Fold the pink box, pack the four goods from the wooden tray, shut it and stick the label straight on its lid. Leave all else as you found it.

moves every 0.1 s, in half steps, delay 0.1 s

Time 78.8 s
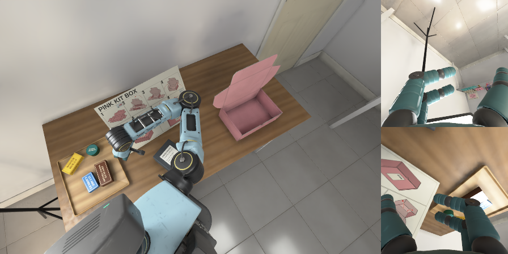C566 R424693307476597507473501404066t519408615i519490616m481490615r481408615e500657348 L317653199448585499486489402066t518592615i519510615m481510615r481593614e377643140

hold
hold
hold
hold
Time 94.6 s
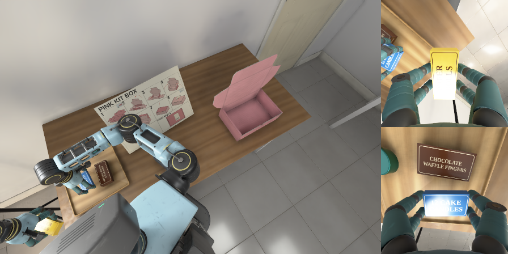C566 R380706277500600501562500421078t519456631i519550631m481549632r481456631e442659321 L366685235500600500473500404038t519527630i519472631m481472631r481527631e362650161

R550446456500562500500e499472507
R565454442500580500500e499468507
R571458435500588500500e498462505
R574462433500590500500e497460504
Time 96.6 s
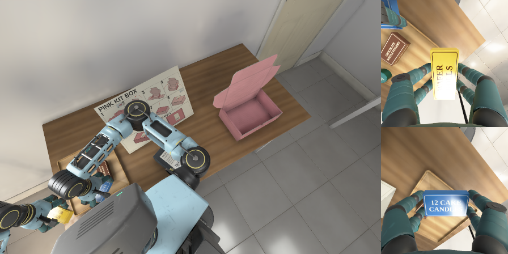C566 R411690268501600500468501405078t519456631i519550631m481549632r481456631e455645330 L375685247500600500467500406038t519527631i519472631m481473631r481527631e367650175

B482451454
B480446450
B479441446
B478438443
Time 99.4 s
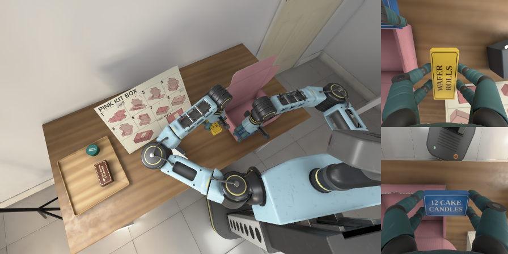C566 R566690331500600500414500450078t519456631i519550631m481549632r481456631e639645350 L526685340500600500413500450038t519527631i519472631m481473631r481527631e471650290

R543470570
R561468593
R582490605
R598522601500502500500
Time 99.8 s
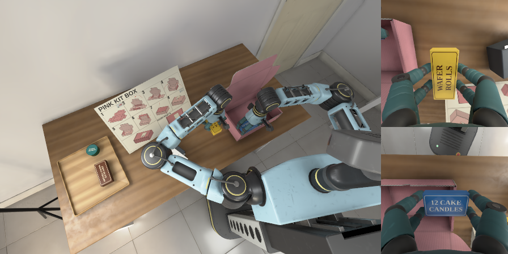C566 R571686341500600500414500449078t519456631i519550631m481549632r481456631e646644350 L526685340500600500413500450038t519527631i519472631m481473631r481527631e471650290

R595554576
R576572547
R546586522
R524592508e525536492
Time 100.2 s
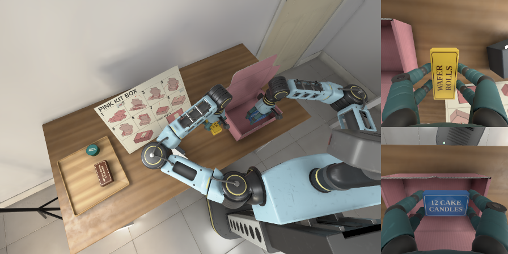C566 R586692355500600500413499450078t519456631i519550631m481549632r481456631e661648349 L526685340500600500413500450038t519527631i519472631m481473631r481527631e471650290

R509598500e508538494
R504594498e502536495
R501584497
R501568497
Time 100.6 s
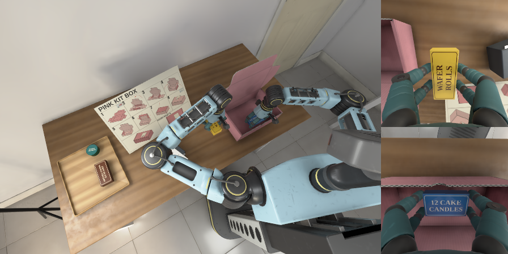C566 R588708356500600500413500450078t519456631i519550631m481549632r481456631e664654348 L526685340500600500413500450038t519527631i519472631m481473631r481527631e471650290

R501554497
R504542498
R504526498
hold
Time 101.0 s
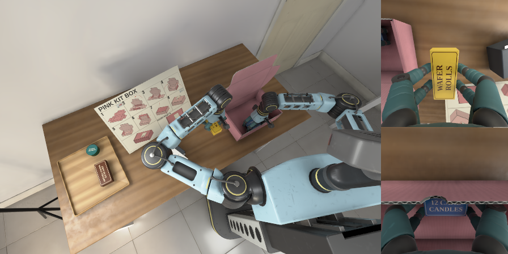C566 R588718356500600500413500450078t519456631i519550631m481549632r481456631e664659347 L526685340500600500413500450038t519527631i519472631m481473631r481527631e471650290

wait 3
Rt500504500i500492500m500493500r500506500
Rt500501500i500501500m500501500r500499500
Rt500498500i500502500m500502500r500498500
Rt500496500i500504500m500504500r500496500
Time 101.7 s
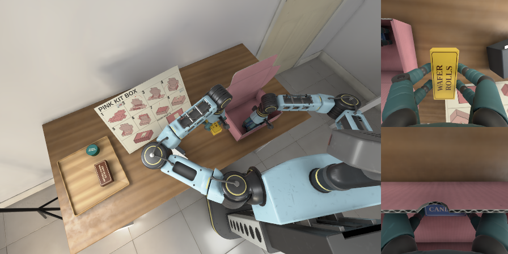C566 R589720356500600500413500450080t519456631i519551631m481551631r481454631e664659347 L526685340500600500413500450038t519527631i519472631m481473631r481527631e471650290

Rt500488500i500508500m500509500r500490500
Rt500488500i500509500m500509500r500489500
Rt500492500i500504500m500505500r500493500
Rt500498500i500498500m500498500
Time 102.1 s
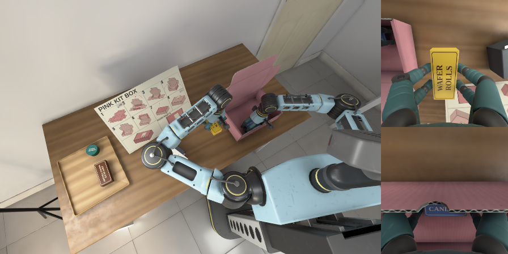C566 R589720356500600500413500450099t519444631i519559631m481559631r481445631e664659347 L526685340500600500413500450038t519527631i519472631m481473631r481527631e471650290

R499496498t500501500
R499490498
R502472499
R502444499
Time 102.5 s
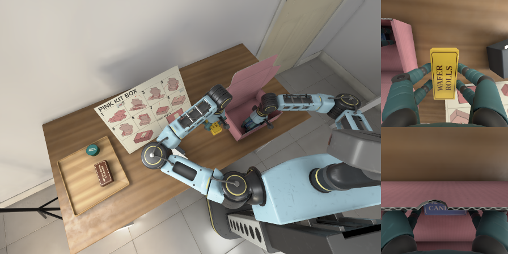C566 R588719356500600500413500450096t519444631i519556631m481556632r481444631e664659347 L526685340500600500413500450038t519527631i519472631m481473631r481527631e471650290

R502410499
R501374497
R491360473500510500500e489440510
R473368431500530500500e468442511
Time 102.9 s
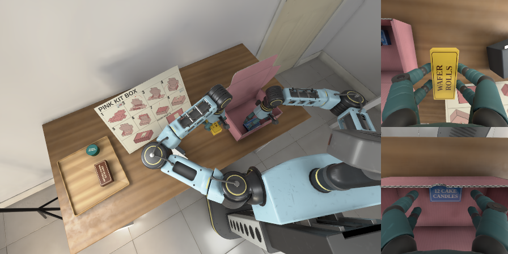C566 R588704356500600500413500451096t519444631i519556631m481556632r481444631e665654348 L526685340500600500413500450038t519527631i519472631m481473631r481527631e471650290

R457398388500552500500e444452512 L514498502
R445434354499568498500e424464512 L538496506
R446474346497572499500 L571496514e532496562
R455512357498568501500 L609494523e555486591
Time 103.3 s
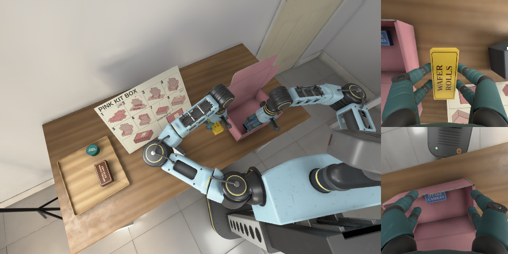C566 R581688339500600501403500477096t519444631i519556631m481556632r481444631e657646350 L529685341500600500413500450038t519527631i519472631m481473631r481527631e472650292

R467536382498558501500 L637494540e578468611
R479540410498544501500 L657498562e607468624
R488532439498530501500 L658508588502502499500e625476620
R493518463 L646520614
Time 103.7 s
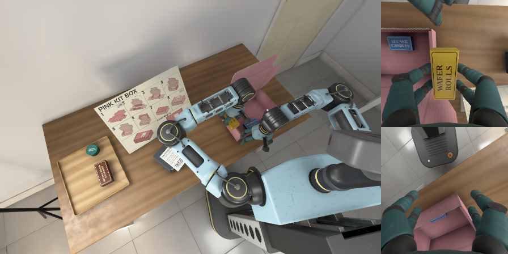C566 R575693321501600501400500508096t519444631i519556631m481556632r481444631e646646350 L550685348499600499413499450038t519527631i519472631m481473631r481527631e484647309

R498508483 L626538621
L601554611
L572570585
L544584554
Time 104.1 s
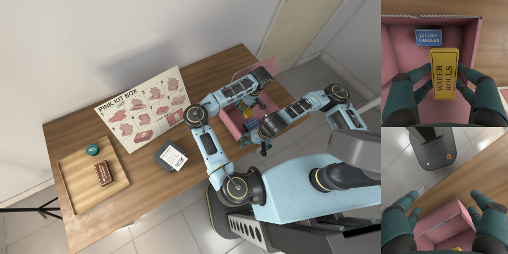C566 R575694318500600500401500513096t519444631i519556631m481556632r481444631e643647350 L570691367499600499413499451038t519527631i519472631m481473631r481527631e506646324

L523596529504500498500
L508602512
L502596504
L500584500
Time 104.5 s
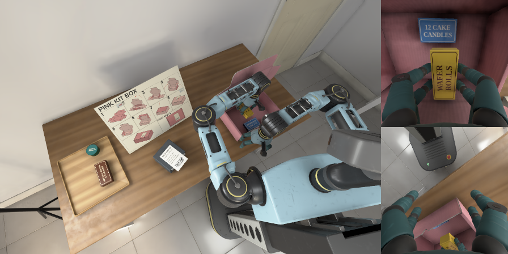C566 R575694318500600500401500513096t519444631i519556631m481556632r481444631e643647350 L574707372500600499413499451038t519527631i519472631m481473631r481527631e513652327

L499568498
L499552498
L501536497
L501520497
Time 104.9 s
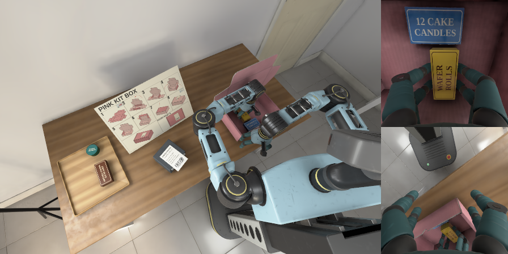C566 R575694318500600500401500513096t519444631i519556631m481556632r481444631e643647350 L574718372500600500413500451038t519527631i519472631m481473631r481527631e514658326

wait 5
R499500498
L499498498
R497500499
R499500498
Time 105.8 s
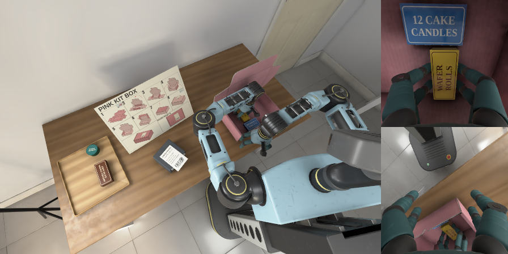C566 R575694318500600500401500513096t519444631i519556631m481556632r481444631e643647350 L574720372500600500413500451038t519527631i519472631m481473631r481527631e514660326

L499498498
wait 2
Lt500496499i500506499m500506499r500494499
Lt500499500i500499500m500499500r500499500
Lt500502500i500498500m500498500r500502500
Lt500504500i500496500m500496500r500504500
Lt500510500i500492500m500492500r500509500
Lt500510500i500492500m500492500r500509500
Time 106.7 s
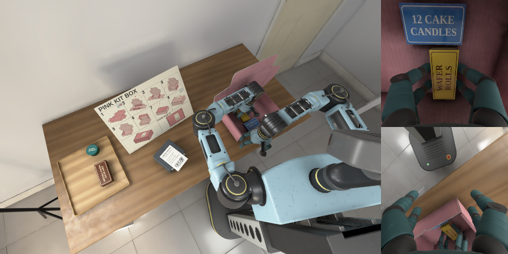C566 R574695318500600500401500513096t519444631i519556631m481556632r481444631e643647350 L574720372500600500413500451043t519529631i519469631m481470631r481529631e513660326

Lt500506500i500495500m500495500r500506500
hold
L501496497t500499500
L501490497
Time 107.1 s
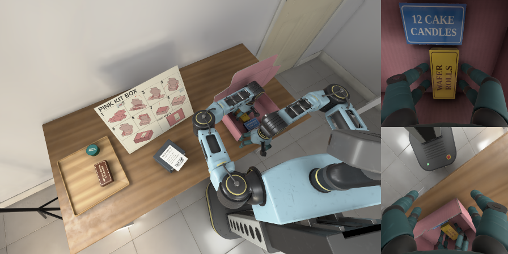C566 R575695318500600500401500513096t519444631i519556631m481556632r481444631e643647350 L574719372500600500413500451058t519537631i519463631m481463631r481537631e513660326

L501474497
L499450498
L499418498
L499388498
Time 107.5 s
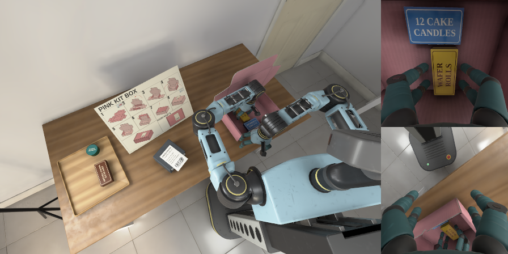C566 R574695318500600500401500513096t519444631i519556631m481556632r481444631e643647350 L574716372500600500413500451057t519537631i519463631m481463631r481537631e513658326

L490372485500508500500
L471370458500522500500
L445394424498538501500
L424432394498552501500e402478454
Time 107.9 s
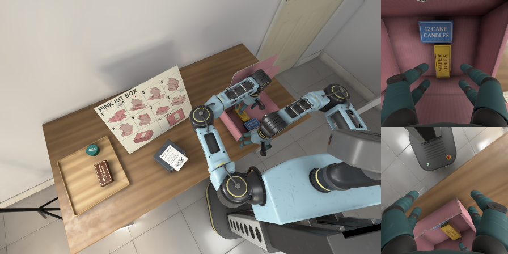C566 R575695318500600500401500513096t519444631i519556631m481556632r481444631e643647350 L573697370500600501411501455057t519537631i519463631m481463631r481537631e510651326

L412468387498558501500e393488441
L406492403498556501500e399498433
L412504429498548501500
L425506456496536502500
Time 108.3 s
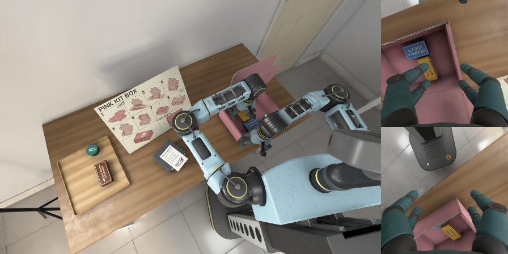C566 R574695318500600500401500513096t519444631i519556631m481556632r481444631e643647350 L559689354501600501402501483057t519537631i519463631m481463631r481537631e494648317

L448506474496524502500
hold
hold
hold
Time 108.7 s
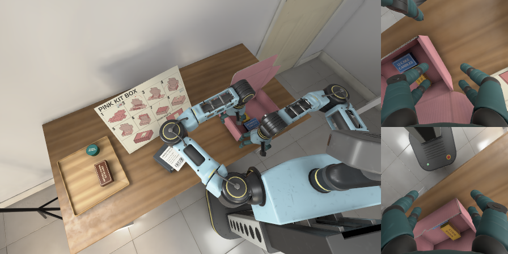C566 R574695318500600500401500513096t519444631i519556631m481556632r481444631e643647350 L549689349501600500400501499057t519537631i519463631m481463631r481537631e485649310

L501500497501502502500
hold
hold
L502498499500500500500
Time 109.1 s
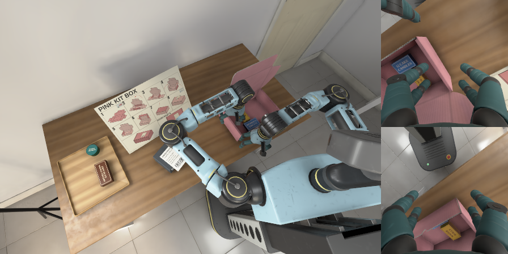C566 R574695318500600500401500513096t519444631i519556631m481556632r481444631e643647350 L549690349500600500400500500057t519537631i519463631m481463631r481537631e485649310

B501504503
B503511508
L496500497 B504519514
B506526520
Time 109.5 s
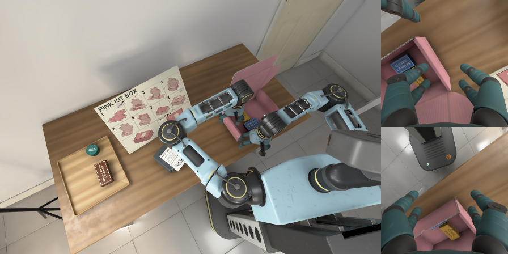C566 R573694318500600500401500511096t519444631i519556631m481556632r481444631e640647351 L547689348500600500400500499057t519537631i519463631m481463631r481537631e482649309

B507534526
B508541531
B509546535
B510551539
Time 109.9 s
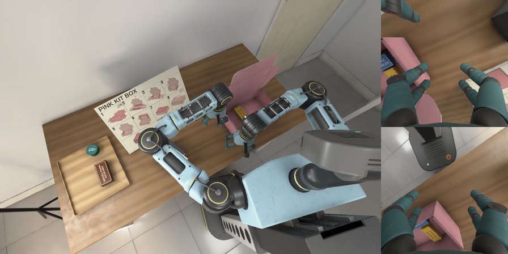C566 R553695316500600500400500504096t519444631i519556631m481556632r481444631e618647354 L524690345500600500400500492057t519537631i519463631m481463631r481537631e464649300

B511556542
B512560545
B512562547
B512565549
